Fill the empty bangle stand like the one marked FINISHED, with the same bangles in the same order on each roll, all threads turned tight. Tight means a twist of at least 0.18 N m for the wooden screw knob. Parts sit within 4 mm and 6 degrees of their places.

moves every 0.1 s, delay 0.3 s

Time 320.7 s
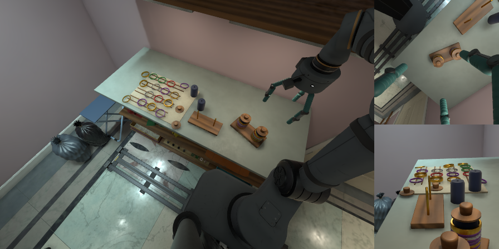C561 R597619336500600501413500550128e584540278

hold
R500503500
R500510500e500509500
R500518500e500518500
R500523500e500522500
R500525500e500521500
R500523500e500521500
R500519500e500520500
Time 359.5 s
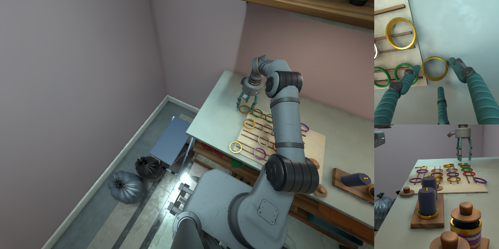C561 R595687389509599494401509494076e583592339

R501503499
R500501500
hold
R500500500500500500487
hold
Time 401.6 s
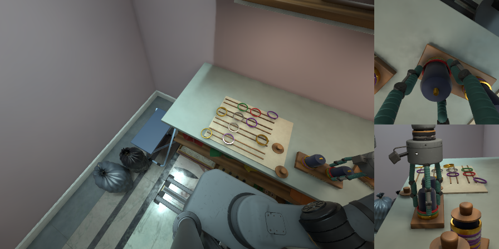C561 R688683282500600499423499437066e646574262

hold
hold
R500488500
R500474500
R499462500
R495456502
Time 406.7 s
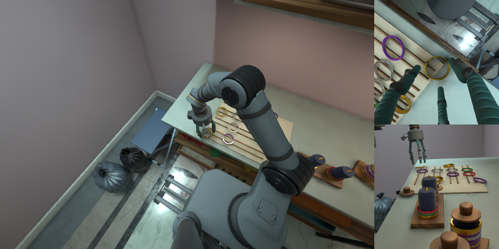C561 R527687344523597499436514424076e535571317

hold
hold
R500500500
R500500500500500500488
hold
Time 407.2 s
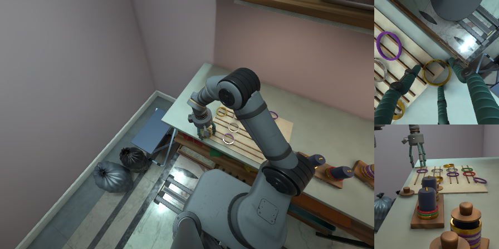C561 R528692344523597498439513422076e534574318

hold
hold
hold
hold
hold
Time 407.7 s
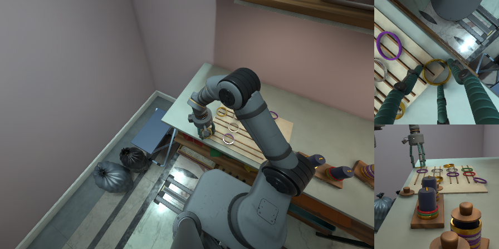C561 R528692344523597498439513422067e534574318

hold
R500488499
R504477497
R522477490500501501500
R541484483500502502500
R549488481500502502500
R551489480500502502500
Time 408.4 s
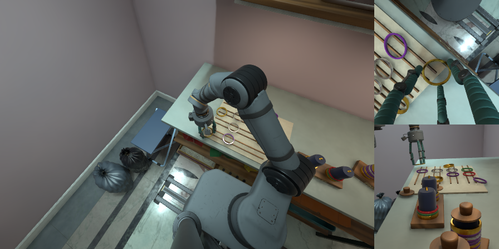C561 R533685342522597499439513422067e539567314

R550490480500502502500
R550491481499502501500
R550491481499502501500
R550490481500503502500
R550490481
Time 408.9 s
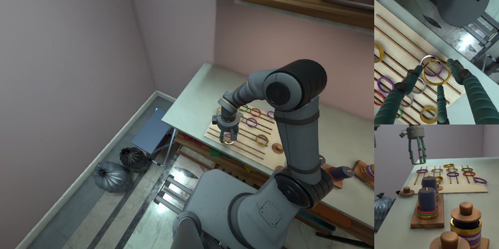C561 R557680332518598499436511424067e557559306

R551490481500502501500
R551490481500502502500e537491476
R550491481500502502500e536494473
R550491481500502501500
R550490481500502501500
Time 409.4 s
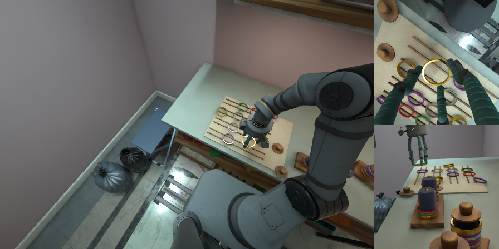C561 R585674322514599499433509427067e577551295

R550490482500502501500
R550490482500502501500
R551490481500502501500
R550491481500502501500
R550491482500502502500
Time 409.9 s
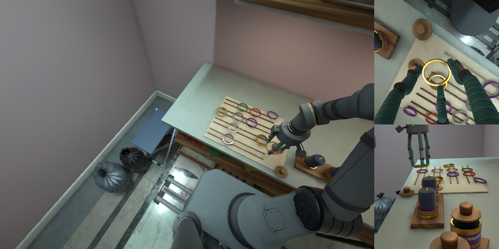C561 R612669311510599499429507429067e596548280

R551491482500502502500
R551492481501502501500
R551494480500502501500
R551496481500501501500
R552499482500501501500
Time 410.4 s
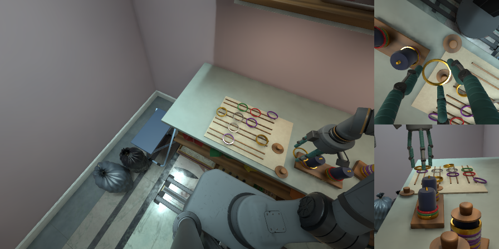C561 R640664300505600499426504432067e610548269

R551501482500502501500
R551501481500502501500
R550502481500502501500
R547502482
R537502487500501500500
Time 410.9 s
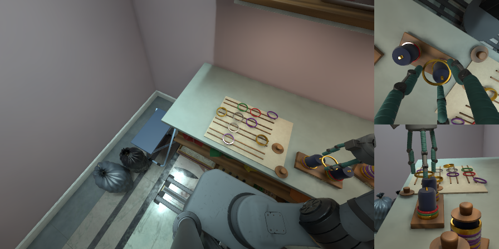C561 R668663290501600500424501435067e626554263

R525501492500501500500
R512500496
R503500499
hold
hold
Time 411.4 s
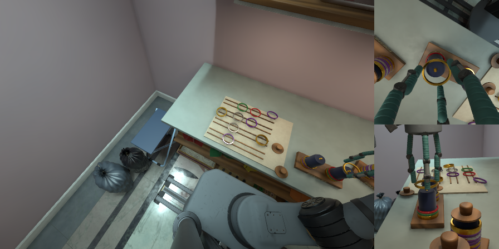C561 R688664282499600500423499437067e640564260

R500512501
R499525501499500500500
R499533501
R500535501
R500528500
